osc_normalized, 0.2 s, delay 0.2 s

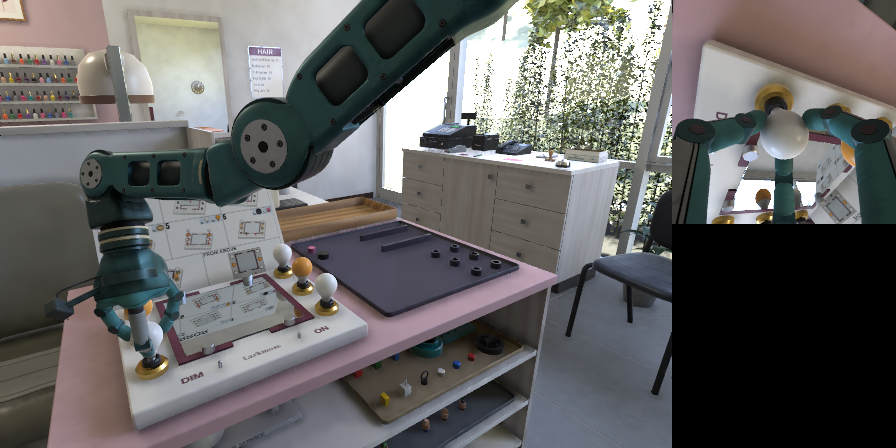R 565 165 94, 23 -12 -97, 86 -43 26, 38, tips 0 -26 152, 24 14 152, -24 14 152. Base. Camera 21 375 427, 60 -74 -30, -78 -62 -2

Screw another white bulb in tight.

[0.000, 0.000, 0.003, -0.003, -0.005, -0.682, 0.69, 0.000, 0.000, 0.000, 0.000, 0.000, 0.000, 0.000, 0.000, 0.000, 0.000, 0.000, 0.000]
